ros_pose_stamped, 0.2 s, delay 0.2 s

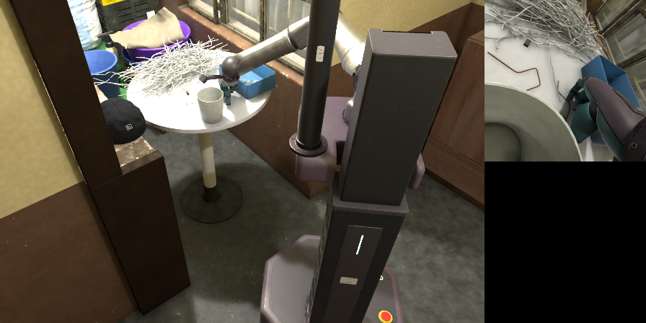R 515 465 717, 1 -3 -100, 92 38 0, 21, tips 17 22 106, 17 72 107, 7 44 70, -10 41 62, -21 40 56. Camera -778 197 1629, 72 12 -69, 14 -99 -2
pose: {position: {x: 0.5155, y: 0.4652, z: 0.7171}, orientation: {x: 0.557, y: 0.831, z: -0.009, w: 0.014}}
gripper: {position: 0.0211}
thumb: {thumb_x: 0.0169, thumb_y: 0.0218, thumb_z: 0.1064}
index: {index_x: 0.0167, index_y: 0.0719, index_z: 0.1072}
middle: {middle_x: 0.0067, middle_y: 0.0438, middle_z: 0.0697}
ring: {ring_x: -0.0098, ring_y: 0.0406, ring_z: 0.0621}
little: {little_x: -0.0211, little_y: 0.0395, little_z: 0.0561}

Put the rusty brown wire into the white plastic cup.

pose: {position: {x: 0.4928, y: 0.4443, z: 0.7172}, orientation: {x: 0.628, y: 0.778, z: -0.010, w: 0.014}}
gripper: {position: 0.0192}
thumb: {thumb_x: 0.0164, thumb_y: 0.0237, thumb_z: 0.1061}
index: {index_x: 0.0167, index_y: 0.0704, index_z: 0.1069}
middle: {middle_x: 0.0066, middle_y: 0.0438, middle_z: 0.0725}
ring: {ring_x: -0.0098, ring_y: 0.0405, ring_z: 0.0631}
little: {little_x: -0.0210, little_y: 0.0392, little_z: 0.0577}
